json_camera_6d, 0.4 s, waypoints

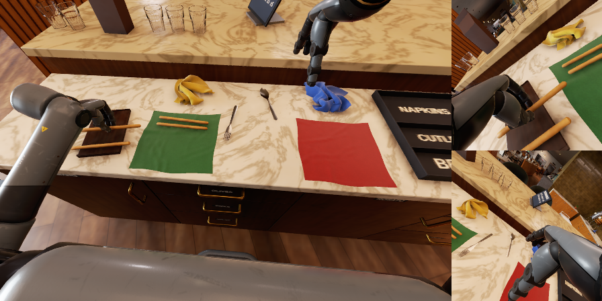R 173 -187 383, 0 56 83, 8 -82 56, 96, tips 17 -13 122, 29 106 123, 6 107 125, -18 107 121. L -400 -85 619, -1 55 83, 7 83 -55, 8, tips 17 -34 124, 25 -58 125, 6 -58 125, -13 -55 121. Base. Head 5 56. Camera 529, 0 -56 -83
{"right": {"position": [0.173, -0.187, 0.383], "rotation": [-0.997, -0.068, 0.046, 0.082, -0.824, 0.560], "gripper": 0.096, "thumb": [0.017, -0.013, 0.122], "index": [0.029, 0.106, 0.123], "middle": [0.006, 0.107, 0.125], "ring": [-0.018, 0.107, 0.121]}, "left": {"position": [-0.400, -0.085, 0.619], "rotation": [0.997, -0.053, 0.046, 0.070, 0.831, -0.552], "gripper": 0.008, "thumb": [0.017, -0.034, 0.124], "index": [0.025, -0.058, 0.125], "middle": [0.006, -0.058, 0.125], "ring": [-0.013, -0.055, 0.121]}, "base": [0.000, 0.000, 0.000], "head": [0.083, 0.974]}

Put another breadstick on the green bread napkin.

{"right": {"position": [0.173, -0.187, 0.383], "rotation": [-0.997, -0.068, 0.046, 0.082, -0.824, 0.560], "gripper": 0.096, "thumb": [0.017, -0.013, 0.122], "index": [0.029, 0.106, 0.124], "middle": [0.006, 0.107, 0.125], "ring": [-0.018, 0.107, 0.121]}, "left": {"position": [-0.245, -0.094, 0.632], "rotation": [0.998, 0.056, -0.037, -0.067, 0.831, -0.553], "gripper": 0.000, "thumb": [0.017, -0.041, 0.122], "index": [0.024, -0.056, 0.123], "middle": [0.006, -0.056, 0.124], "ring": [-0.013, -0.054, 0.120]}, "base": [0.000, 0.000, 0.000], "head": [0.083, 0.974]}
